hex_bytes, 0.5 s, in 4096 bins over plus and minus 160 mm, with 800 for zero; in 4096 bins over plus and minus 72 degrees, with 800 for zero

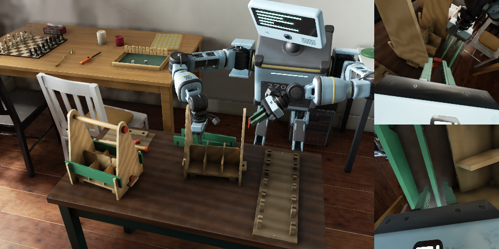R 41 973 1294, 6 100 -6, -27 -4 -96, 32. L 257 820 1235, -79 61 -8, -9 0 100, 21. Base. Camera 1010, -1 56 83, 100 2 0

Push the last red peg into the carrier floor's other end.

8067EF82C817808802B56800800800800800800FFF800800800
